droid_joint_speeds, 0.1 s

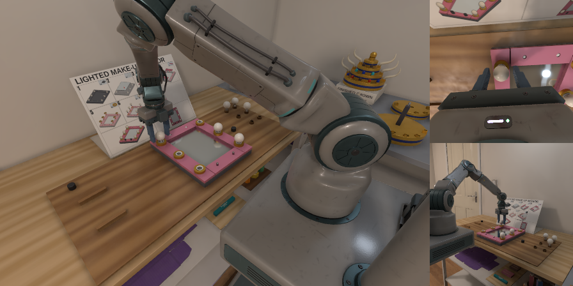R joints -32 56 -45 96 50 50 148, 606 16 74, 1 0 -100, -5 -100 0, 52. Torso joints 540. Base. Camera 19 410 534, 52 -62 -59, -77 -64 0

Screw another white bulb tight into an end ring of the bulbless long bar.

[0.29, -0.19, 0.44, 0.00, -0.43, -0.21, -1.81, 0.53, 0.000, 0.000, 0.000, 0.00]
